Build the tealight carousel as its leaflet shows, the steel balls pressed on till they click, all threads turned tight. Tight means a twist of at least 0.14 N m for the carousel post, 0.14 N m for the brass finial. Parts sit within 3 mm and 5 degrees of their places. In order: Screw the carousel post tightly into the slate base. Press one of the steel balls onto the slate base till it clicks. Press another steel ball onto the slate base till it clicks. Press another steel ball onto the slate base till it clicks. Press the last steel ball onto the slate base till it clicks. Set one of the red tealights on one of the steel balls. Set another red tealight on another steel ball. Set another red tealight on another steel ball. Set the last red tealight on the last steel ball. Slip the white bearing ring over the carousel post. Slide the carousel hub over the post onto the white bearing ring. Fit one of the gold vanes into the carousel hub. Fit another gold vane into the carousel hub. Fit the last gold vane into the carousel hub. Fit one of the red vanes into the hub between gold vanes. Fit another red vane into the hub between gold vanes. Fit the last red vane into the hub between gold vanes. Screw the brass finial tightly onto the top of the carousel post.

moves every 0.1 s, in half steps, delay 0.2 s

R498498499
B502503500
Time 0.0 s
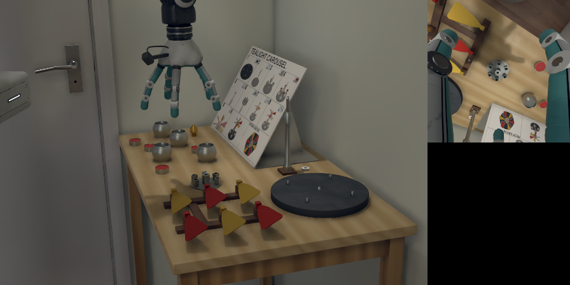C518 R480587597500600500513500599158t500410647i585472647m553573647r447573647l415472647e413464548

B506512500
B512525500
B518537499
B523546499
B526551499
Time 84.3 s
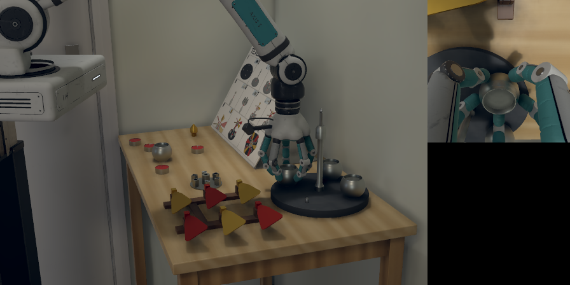C518 R542629592500600500562500579057t500466646i533490646m521531646r478531646l466489646e475490578

R454462536r500500501
R429474554t500499500i501499500r501499500
R417488562t500499500
R414496562
R412500561
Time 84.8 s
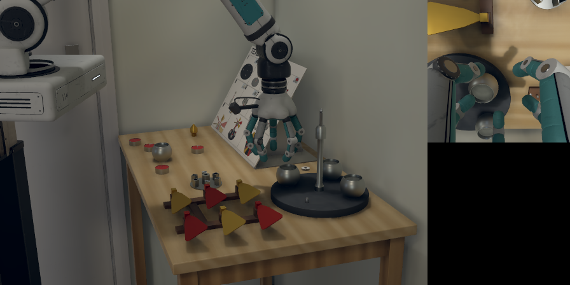C518 R532619600500600500562500579072t500457646i541487646m526536646r474536647l458486647e467479581

R411502563
R413504564502502501500
R414506562
R412506561
R411506563
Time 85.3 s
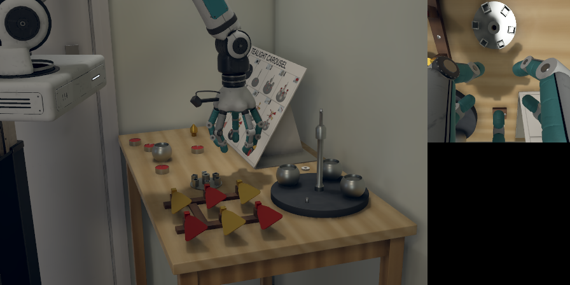C518 R506619619500600500562500578072t500456646i541486646m526536646r474535646l458486647e455472593

R413504564500502500500
R414504562
R414502562
R413502564
R414500565502502501500
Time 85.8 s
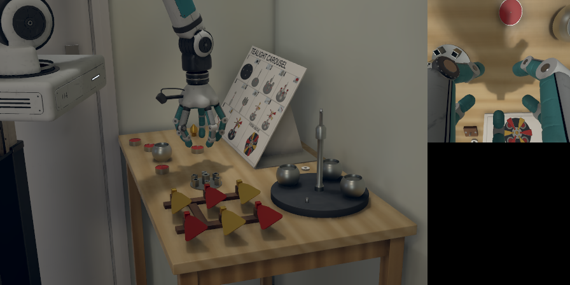C518 R483621637501600499563500578072t500456646i541486646m526536646r474535646l458486647e444470604

R415498563
R426498556
R440500546
R462512527
R483522510
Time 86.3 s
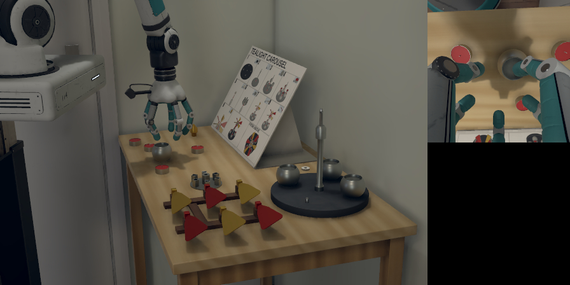C518 R463622653501600499564500577072t500456646i541486646m526536646r474535646l458486647e435469612

R497518501
hold
hold
R498498499
R498500499
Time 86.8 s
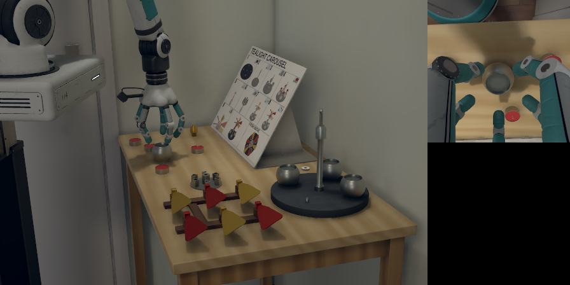C518 R458625656500600500564500577072t500456646i541486646m526536646r474535646l458486647e433472616

R499514497
R501528496
R499536497
R500538500
R498532499
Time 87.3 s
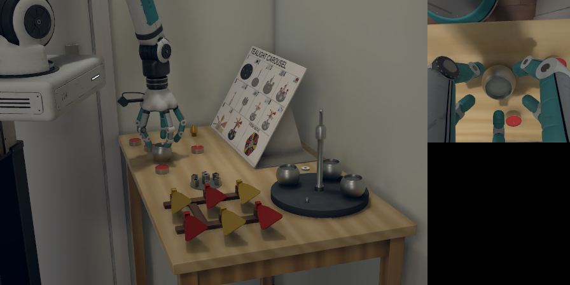C518 R458629656500600500564500577072t500456646i541486646m526536646r474535646l458486647e435474618

R499524497
hold
R499502497
hold
hold
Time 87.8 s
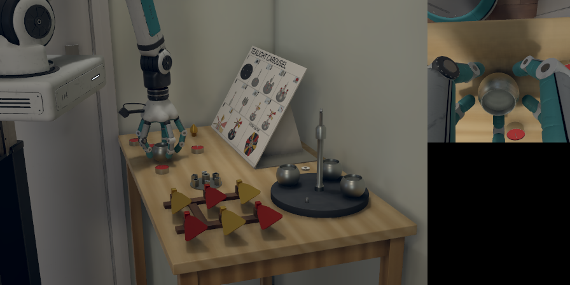C518 R458636656500600500564500577072t500456646i541486646m526536646r474535646l458486647e437480621

R498498499t500503500i497501500m499498500r502498500l503501500
Rt500505500i496502500m498497500r503496500l505502500
Ri496502500
Rt500505500i496502500m498497500r502496500l504502500
Rt500505500i496501500m498497500r502497500l505501500
Rt500505500i496501500m498497500r502497500l504501500
Rt500505500i496501500m498497500r503497500l505501500
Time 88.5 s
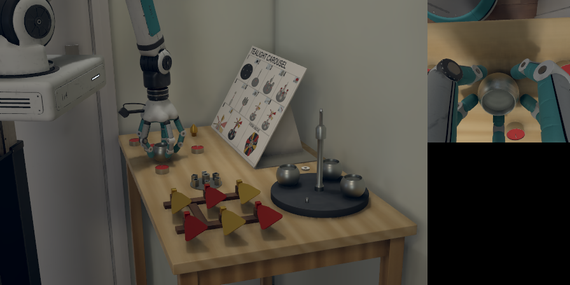C518 R458636656500600500564500577060t500463646i536489646m523532646r478530646l464488646e437480621

Rt500505500i496501500m498497500r503497500l505502500
Rt500499500i496501500m498497501r499501500l500501500
Ri500499500m498497501l499500500
Rt500508497i491503497m495494497r506491497l510503496
Rt500521491i475508487m485480488r516477488l527508487
Rt500531484i462513476m477469477r524467477l540513476
